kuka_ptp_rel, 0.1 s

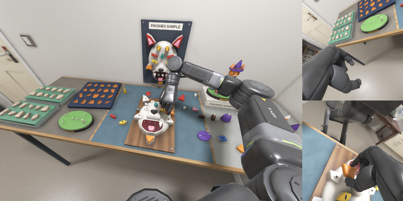R joints 84 51 -78 87 121 -105 -101, 407 -253 137, 0 1 -100, -80 61 1, 16, tips 15 26 124, 15 68 125, 7 45 63, -10 42 56, -22 41 51. L joints 86 118 -65 137 93 -67 22, 273 419 224, 0 0 -100, -100 0 0, 24, tips 15 -20 124, 15 -74 125, 6 -44 74, -10 -40 66, -21 -39 59. Torso joints 293. Base. Camera 89 -29 549, 69 -27 -68, -35 -94 1

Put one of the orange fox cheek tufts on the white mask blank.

R: PTP_REL {A1 -0.34, A2 0.13, A3 -0.04, A4 0.17, A5 -0.40, A6 0.12, A7 -0.45}
R: GRIP(0.5)
